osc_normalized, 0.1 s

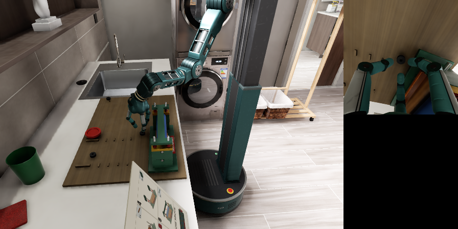R 495 294 69, 0 0 -100, -98 19 0, 38, tips 0 -28 153, 24 14 153, -23 13 152. Base. Camera 410 1110 672, -6 -83 -56, -100 9 -2

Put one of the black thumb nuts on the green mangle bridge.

[0.001, 0.000, -0.021, 0.000, 0.000, 0.000, 0.47, 0.000, 0.000, 0.000, 0.000, 0.000, 0.000, 0.000, 0.000, 0.000, 0.000, 0.000, 0.000]
